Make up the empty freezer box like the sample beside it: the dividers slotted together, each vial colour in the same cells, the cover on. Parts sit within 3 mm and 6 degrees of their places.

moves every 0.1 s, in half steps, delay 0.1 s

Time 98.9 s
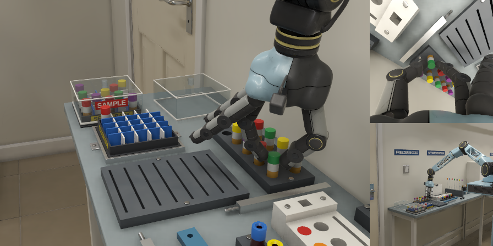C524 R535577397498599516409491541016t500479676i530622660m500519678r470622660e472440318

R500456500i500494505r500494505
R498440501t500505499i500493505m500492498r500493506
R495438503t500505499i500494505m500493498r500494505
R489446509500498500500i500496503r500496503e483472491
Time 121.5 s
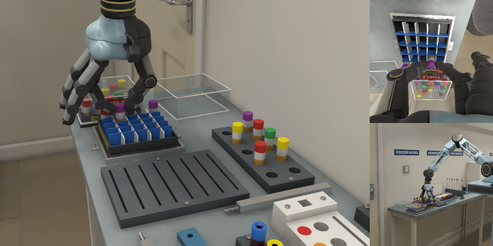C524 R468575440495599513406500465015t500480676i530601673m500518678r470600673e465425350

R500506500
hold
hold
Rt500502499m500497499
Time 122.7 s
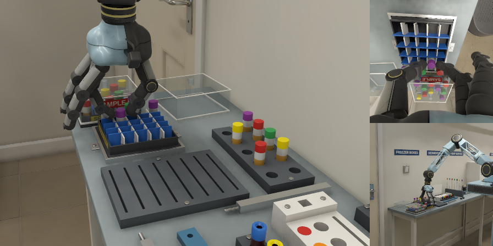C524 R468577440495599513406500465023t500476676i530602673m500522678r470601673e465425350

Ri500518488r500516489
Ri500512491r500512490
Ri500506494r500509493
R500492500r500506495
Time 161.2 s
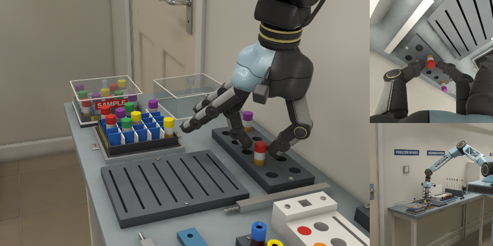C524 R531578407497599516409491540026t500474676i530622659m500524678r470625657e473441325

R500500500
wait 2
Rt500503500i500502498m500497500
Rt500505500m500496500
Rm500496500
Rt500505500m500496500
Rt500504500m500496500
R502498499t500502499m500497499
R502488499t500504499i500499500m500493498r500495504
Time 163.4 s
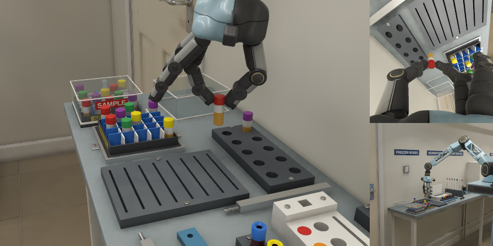C524 R512561418494599515401492510015t500480676i530604672m500518678r470604672e466428325

R410500552501450502500
R416500546501458502500
R430502538501468502500t500504498i500498501r500499501
R450512529501480502500e508510518
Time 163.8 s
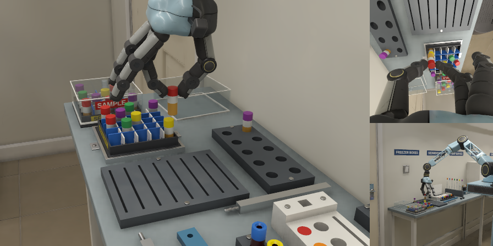C524 R492561428489599511404492473015t500480676i530603673m500518678r470601673e467427330

R470522515e511516515
R488526507500498500500e509516511
R497526502
R498516501
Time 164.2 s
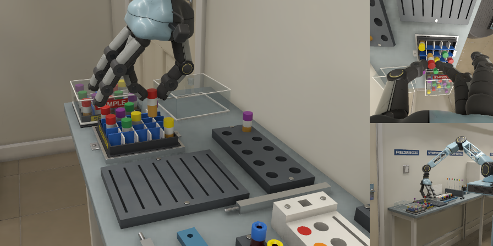C524 R484565433487599510407492464015t500480675i530601674m500518678r470600674e468430334

hold
hold
hold
hold
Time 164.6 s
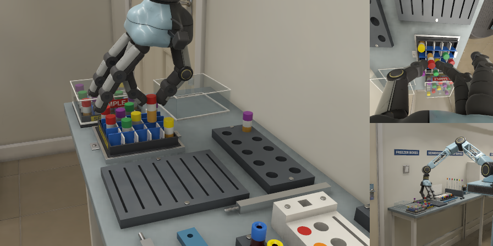C524 R484567433487599510407492464015t500480675i530601674m500518678r470600674e469431335

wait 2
R502504499
R502510499
R500514500
R500516500
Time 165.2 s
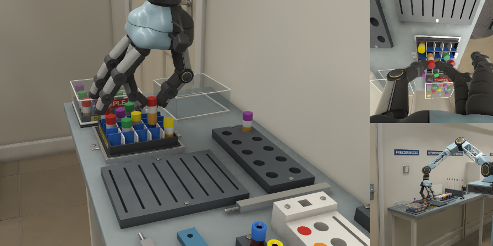C524 R484569433487599510407492464015t500480675i530601674m500518678r470600674e469432335

R500518500
R499522498
R499524498
R500526500
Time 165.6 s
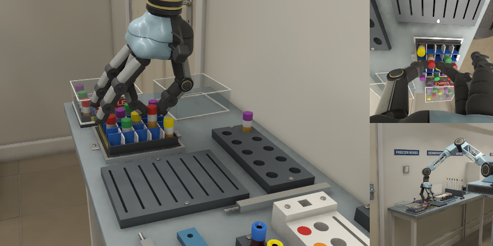C524 R484573432487599510407492464015t500480675i530601674m500518678r470600674e471434336

R501520502
R500514500
hold
R500502500
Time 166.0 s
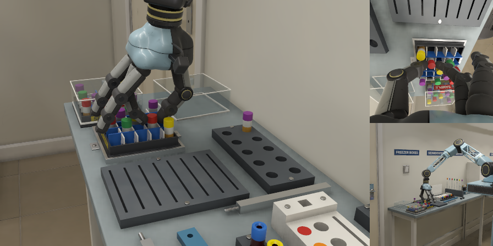C524 R484577433487599510407492464015t500480675i530601674m500518678r470600674e472436337

R500500500
hold
Rt500503499m500495498
R500498500t500501500m500498500
Rt500499500m500501500
hold
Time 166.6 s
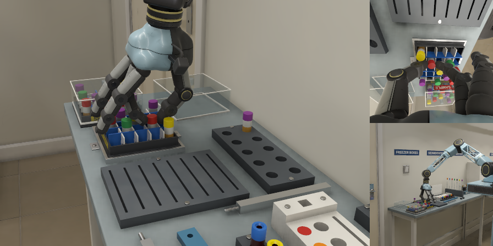C524 R484577433487599510407492464015t500480676i530601674m500518678r470600674e472436337

Rt500499500m500501500
Rt500499500m500501500
Rt500497500m500503500
Rt500496500m500504500
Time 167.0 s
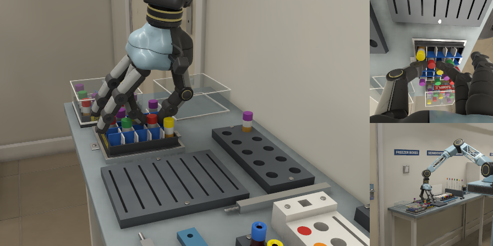C524 R484577433487599510407492464019t500478676i530601674m500520678r470600674e472436337

Rt500496500i500508495r500508495
Ri500515491r500515490
Ri500514491
Rt500499500i500513491m500501500r500513492
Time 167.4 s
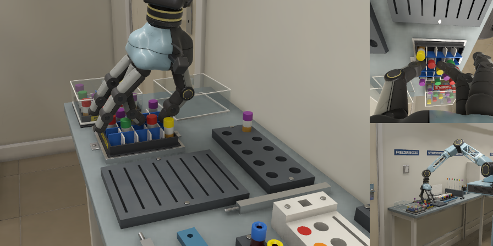C524 R484577433487599510407492464026t500474676i530611668m500524678r470609668e472436337

Ri500509493r500509494
Ri500507494r500508494
R500496500i500505496r500505496
R500488500r500504497
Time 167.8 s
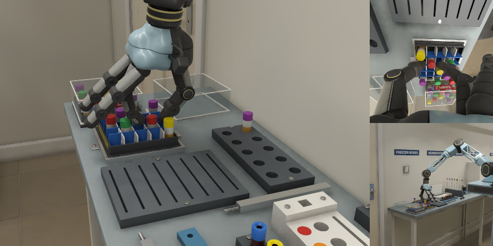C524 R484577433487599510407492464027t500474676i530621660m500524678r470621660e472436337

R502478499i500502498
R507468500i500501499r500501499
R515462503500504500500r500502498
R534472506500512500500i500504497
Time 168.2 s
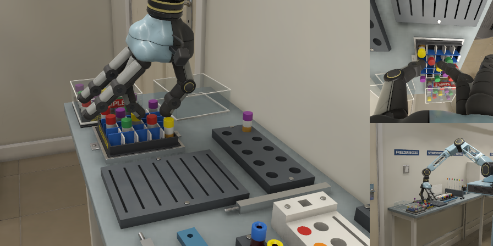C524 R485571433488599510407492465027t500474676i530622659m500524678r470623659e470433336

R554488510499522498500
R574498513500536496500i500502498
R587500515499546494500e503506521
R593498513499554494500
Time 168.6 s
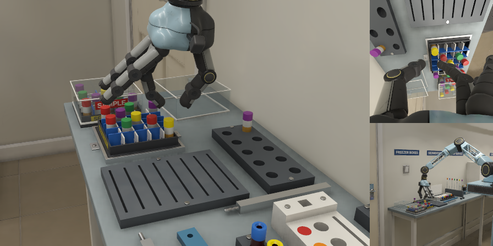C524 R499568435492599512401493485027t500474676i530625656m500525678r470623659e470434339

R594500515500558493500
R591500514499554491500
R586500513499546491500
R574504513500536493500
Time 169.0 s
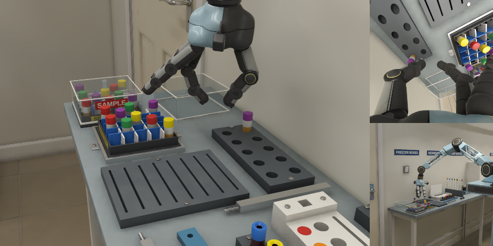C524 R519568438501599513403498526027t500474676i530625656m500525678r470623659e470435347

R556510509500526496500
R535520505501514497500
R518530503
R507532500
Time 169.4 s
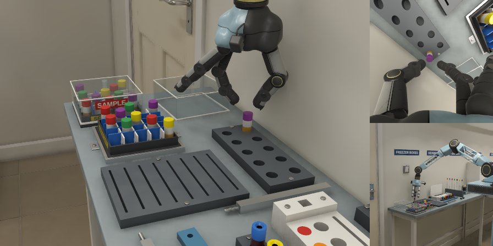C524 R530570440505599513409499541027t500474676i530625656m500525678r470623659e472439351

R500526500
R499520498
R499518498
R500512500
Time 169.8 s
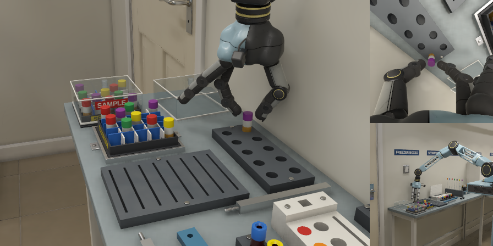C524 R531577440506599513409500541027t500474676i530625656m500525678r470623659e473443353

hold
hold
hold
hold
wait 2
